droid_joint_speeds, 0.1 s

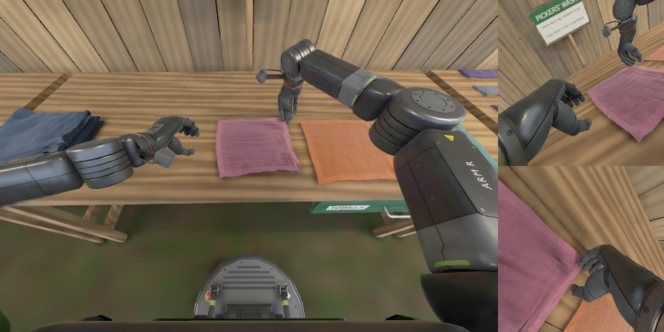R joints 98 15 -90 50 77 -81 27, 653 -143 836, -39 -18 -90, 91 8 -41, 39, tips 15 20 124, 21 77 126, 4 73 126, -13 73 121, -28 75 109. L joints 95 69 -93 139 26 -53 86, 471 163 908, 36 -29 -89, -90 12 -41, 38, tips 15 -20 124, 21 -73 125, 4 -73 125, -13 -74 121, -27 -76 109. Torso joints 192. Base. Head 0 47. Camera 146 1 1264, 56 0 -83, 0 -100 0

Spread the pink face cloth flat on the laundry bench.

[0.15, 0.38, 0.09, 0.65, -0.11, -0.01, 0.38, 0.59, 0.000, 0.000, 0.000, 0.001, -0.032, -0.005, 0.000, 0.000, 0.000, 0.000, 0.000, 0.000, 0.000, 0.000, 0.000, 0.00, 0.00, 0.00, 0.00, 0.00, 0.00, 0.00, 0.61, 0.000, 0.000, 0.000, 0.000, 0.000, 0.000, 0.000, 0.000, 0.000, 0.000, 0.000, 0.000, 0.000, 0.000, 0.000, 0.000, 0.000, 0.000, 0.00, 0.00, 0.00]
